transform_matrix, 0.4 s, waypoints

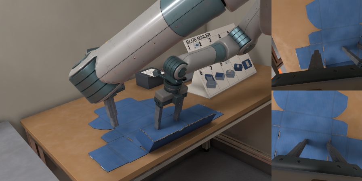R 514 -56 798, 26 -9 -96, -31 -95 0, 90. L 614 145 868, -5 -8 -100, -31 -95 9, 0. Base. Camera -94 857 1402, 59 -71 -38, -79 -60 -10
right matrix: 0.912 -0.312 0.265 0.514 -0.300 -0.950 -0.087 -0.056 0.279 0.000 -0.960 0.798; gripper: 0.090
left matrix: 0.949 -0.313 -0.047 0.614 -0.316 -0.946 -0.077 0.145 -0.020 0.088 -0.996 0.868; gripper: 0.000
base: 0.000 0.000 0.000

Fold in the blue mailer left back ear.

right matrix: 0.916 -0.305 0.262 0.512 -0.293 -0.952 -0.084 -0.057 0.275 0.001 -0.961 0.788
left matrix: 0.949 -0.314 -0.005 0.683 -0.314 -0.949 -0.002 0.177 -0.004 0.003 -1.000 0.819
